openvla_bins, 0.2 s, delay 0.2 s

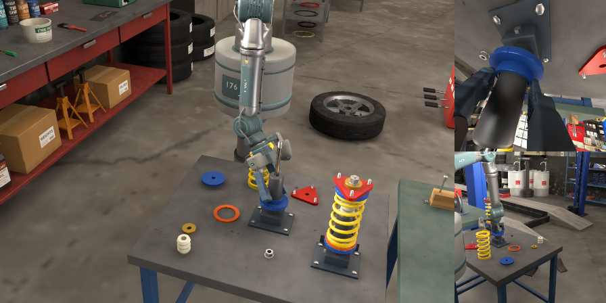R 181 131 1430, 45 89 -2, 72 -35 60, 62. Base. Camera 972, 3 -85 -53

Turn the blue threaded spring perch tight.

130 131 123 127 174 157 147 128 128 128
